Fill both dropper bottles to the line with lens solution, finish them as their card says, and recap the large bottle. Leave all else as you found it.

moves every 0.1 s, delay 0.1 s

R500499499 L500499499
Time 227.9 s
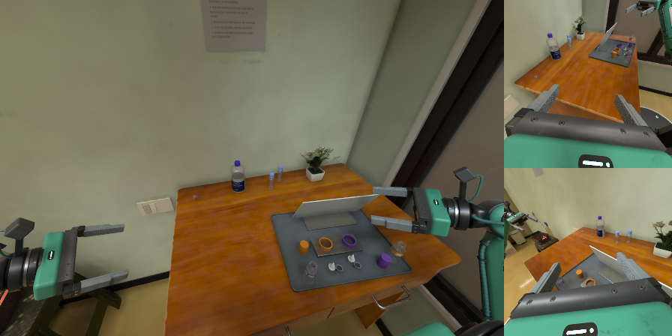C535 R579591335418529550552499585110e619646248 L427605312575543551550515414110e379648221 E484534

R500497499 L500497499
R500491499e500492500 L500491499e500492500
R500484499e499484499 L500484499e501484499
R500478499e500479500 L500478499e500479500
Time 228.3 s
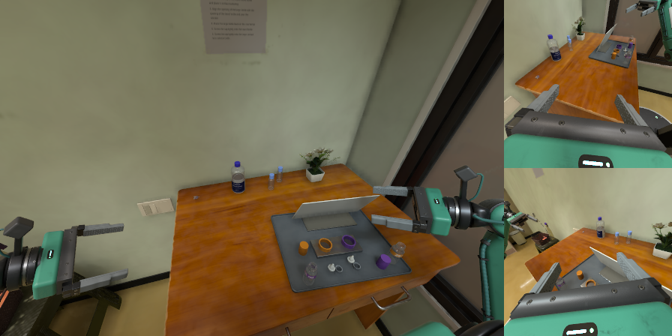C535 R579590335418529550552499585110e620646248 L427604312575543551550515414110e379648222 E484534

R500474499e503477503 L500474499e498477503
R500474499e503477503 L500474499e498477503
R500477499e501479501 L500477499e499479501
R500479499e500480500 L500480499e500480500
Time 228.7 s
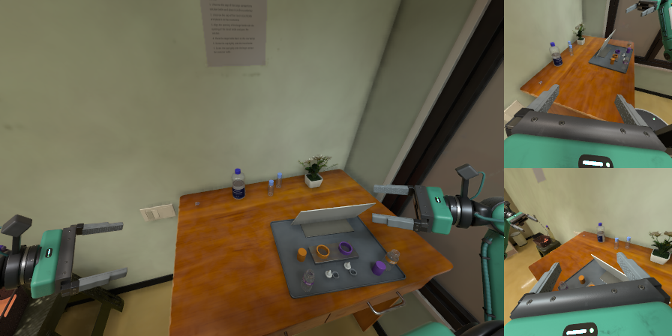C535 R579589335419529550552499585110e620645249 L427603312575543551550514414110e378647223 E484534

R500479499e500480500 L500480499e501480500
R499479499e500480500 L500479499e501480500
R499480498e499480500 L499480499e501480499
R500481498e498481499 L499481499e501481498
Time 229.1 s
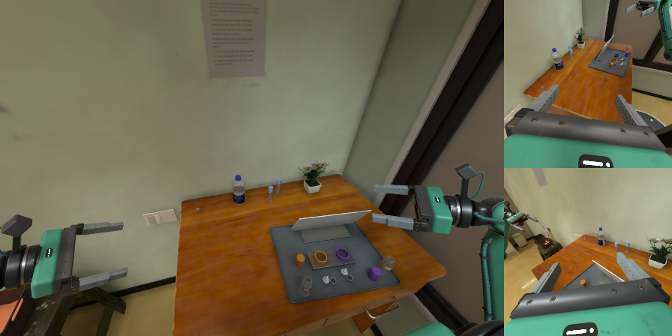C535 R579589335418529550552499585110e620645249 L427603312575543551550515414110e378647222 E484534

R500485499e496483496 L500486498e503483496
R500493499e497490497 L500493499e503491497
R500498499 L500498499
hold
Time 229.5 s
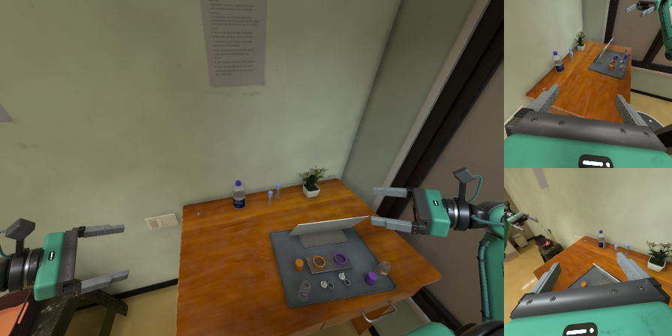C535 R579591335418529550552499585110e619646248 L427605312575543551550514414110e379648221 E484534

hold
hold
hold
B498501494
B493502481
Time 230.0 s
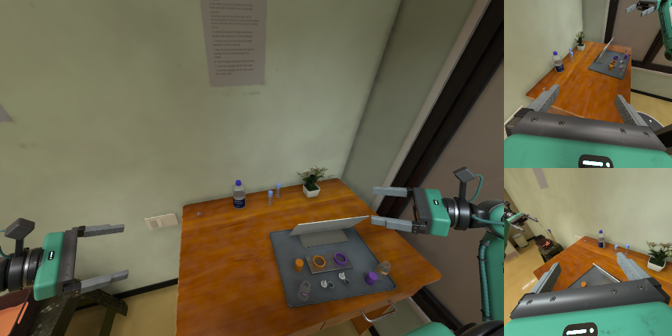C535 R579591335418529550552499585110e619646247 L427605312575543551550514414110e379648222 E484534

B486504465
B481506452
B477508441
B475508434
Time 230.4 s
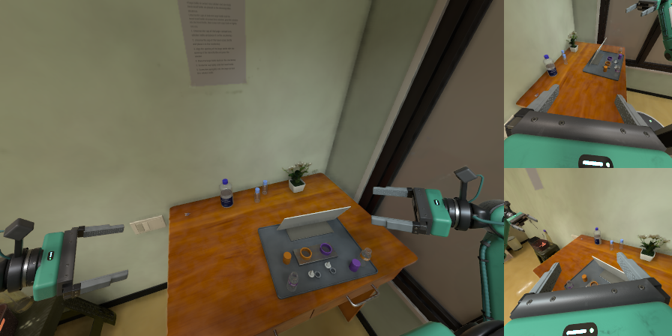C535 R579591335418529550552499585110e619646247 L427605312575543550549514414110e379648221 E484534

B474509432
B474509433
B476508437
B480507446
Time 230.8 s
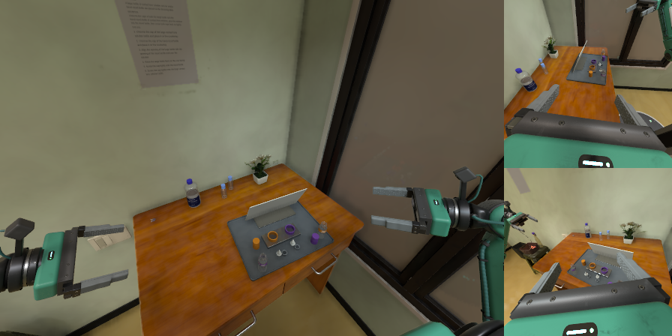C535 R579591335418529550552499585110e619646248 L427605312575543551550514414110e379648221 E484534

B484505458
B489503472
B495501488
hold
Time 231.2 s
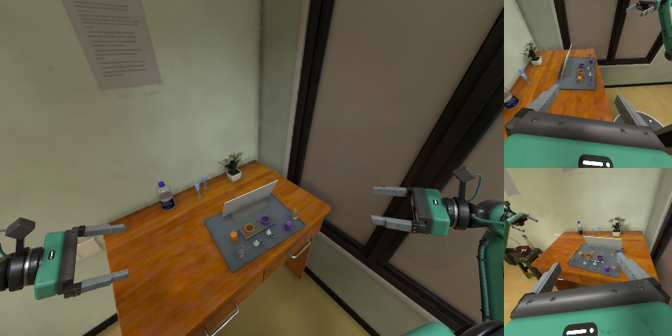C535 R579591336419529550552499585110e619646248 L427605312575543551550515414110e379648222 E484534

hold
hold
hold
E501501
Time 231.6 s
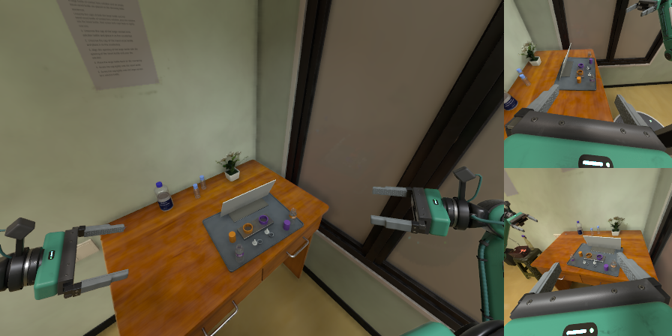C535 R579591335419529550552499585110e619646248 L427605312575543550550514414110e379648221 E484534

E514516
E536541
E555563
E558567
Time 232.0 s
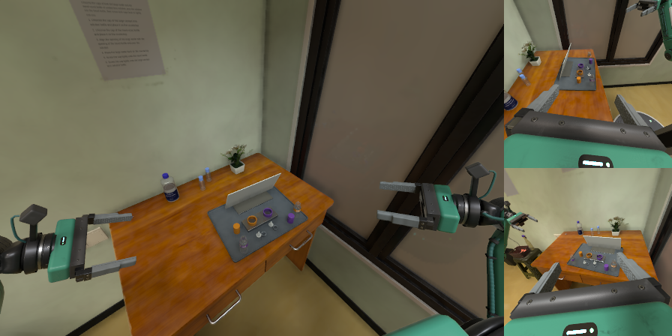C540 R588589328423529557559499581110e621644238 L435603318579543544542514410110e379646232 E489540

E542549
hold
hold
hold
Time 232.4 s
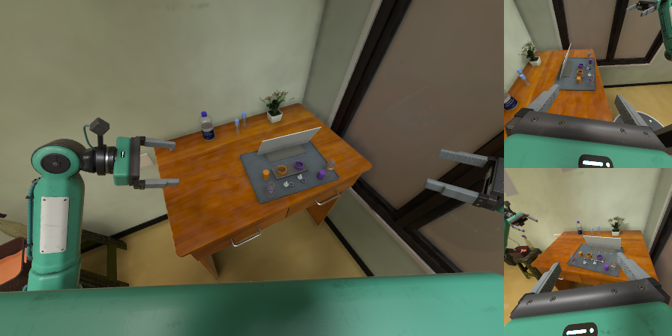C552 R605584312434529570573499569110e621639217 L452598330586543529525514404110e382641255 E499551

hold
hold
hold
R494504501500499499500 L499503506500499500500
R486510504499499498500 L498507514500497500500
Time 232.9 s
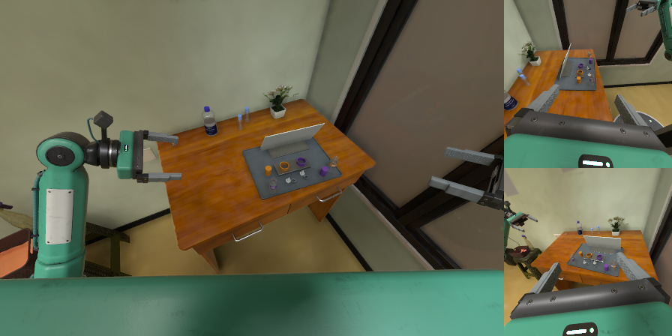C552 R604585312435530570572498569110e620639217 L452599331585543529525514404110e382641256 E499552

R475519509498498497500 L496514525499495499500
R466527512497496496500 L494519535498493499500
R462531513496495495500 L493523542498491499500
R460532513496496495460 L494524545499491499500e515505512
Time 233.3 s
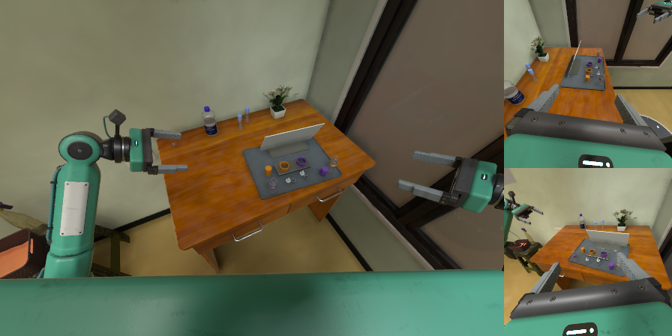C552 R593594317433536565569498572110e618641216 L451605344583543535533512406110e384642258 E499552

R459533513496496495460 L494524545499491499500e517505514
R459532514496495495460 L493524545499490499478
R459532514496495494466 L493524545499490499500
R460533514496495494500 L494523545499490499500
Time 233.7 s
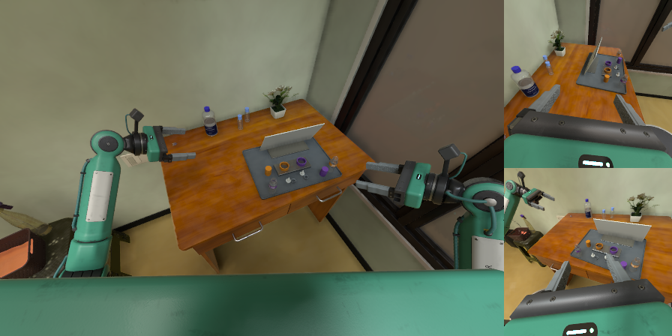C552 R576609324432545558564498577060e616643218 L448617364579542545546510412095e391644263 E499552

R460533514496495495500 L494523545499490499500
R460533514497495495500e489510522 L494524545499491498500
R459532514497495495500e485511524 L493524546499491498500
R459532514496496495500 L493524546499490498500
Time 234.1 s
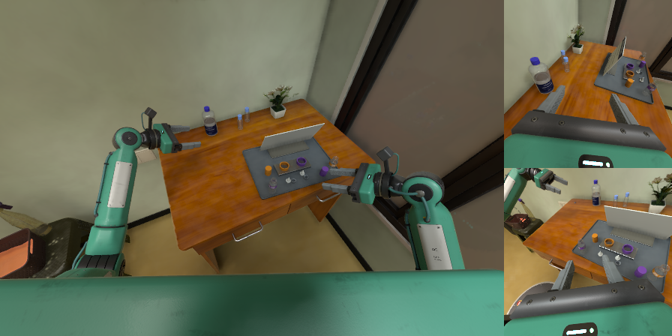C552 R558624331432553550558497582055e614645226 L446628384573541555558507418088e398644271 E499552

R460532514496496495500 L493523545500490498500
R460533514496495495500 L494523544500490498500
R461531514496495495500e478510526 L494523545500490498500
R464529513497495496500 L494523545499491497500
